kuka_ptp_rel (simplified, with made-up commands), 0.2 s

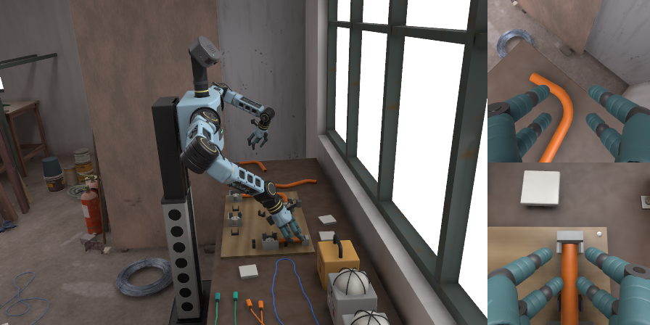R joints 54 92 -99 122 -149 34 -27, 387 -383 45, 49 0 -87, 1 -100 0, 35, tips 19 -26 131, 19 26 131, -19 15 129, -19 -13 128. L joints 64 93 -90 115 -113 93 66, 274 512 120, -32 38 -87, 76 65 0, 42, tips 19 29 131, 19 -29 131, -19 -28 131, -19 29 131. Torso joints 775. Base. Camera 233 -1665 832, -1 94 -35, 100 -1 -6

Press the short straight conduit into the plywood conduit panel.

R: PTP_REL {A1 -0.18, A2 -0.45, A3 -0.09, A4 -0.61, A5 -0.27, A6 -0.29, A7 0.27}
R: GRIP(34.5)
L: PTP_REL {A1 0.04, A2 -0.04, A3 0.05, A4 0.03, A5 0.03, A6 0.13, A7 0.03}
L: GRIP(42.3)
